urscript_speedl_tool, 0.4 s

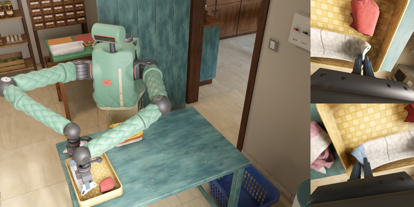R -447 1207 1302, 0 100 0, 42 0 -91, 10. L -356 1206 1111, 0 100 0, 42 0 -91, 7. Base. Camera 1282, 0 54 84, 100 1 0

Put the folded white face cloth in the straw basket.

speedl(in_tool([0.003, 0.001, 0.061, 0.00, 0.00, 0.00]), a=5) # right
rq_move(242) # right
speedl(in_tool([0.003, 0.001, 0.061, 0.00, 0.00, 0.00]), a=5) # left
rq_move(241) # left
set_base([0.000, 0.000, 0.000])
